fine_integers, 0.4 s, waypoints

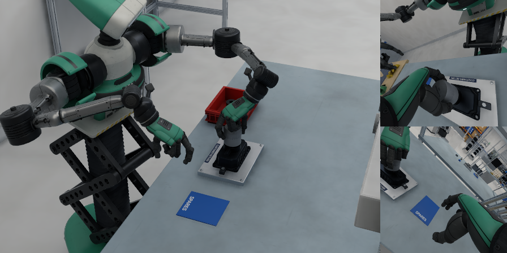R 518 -239 196, -1 0 -100, 92 40 -1, 70, tips 15 4 124, 24 90 126, 7 89 126, -10 40 66, -22 39 59. L 528 65 118, 1 0 -100, 58 81 1, 54, tips 13 -12 124, 25 -80 125, 5 -82 126, -10 -43 56, -22 -41 51. Base. Camera 1356 -1235 1151, -51 66 -55, 80 60 -2
51850,-23936,19624,-17224,-26183,91,7006,1488,417,12446,2419,8960,12568,668,8887,12552,-1007,4028,6564,-2166,3869,5934,52777,6463,11776,9569,29815,115,5361,1305,-1219,12443,2458,-7978,12508,540,-8184,12561,-998,-4300,5556,-2166,-4149,5082,0,0,0

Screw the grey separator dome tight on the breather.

51792,-23840,19641,-17187,-26236,47,7000,1496,427,12449,2417,8979,12567,665,8906,12554,-1018,3935,6483,-2158,3913,5954,52740,6584,11588,8601,30139,151,6522,1385,-598,12339,2462,-8737,12507,587,-8945,12511,-998,-4150,5806,-2166,-4099,5282,-10,-32,0
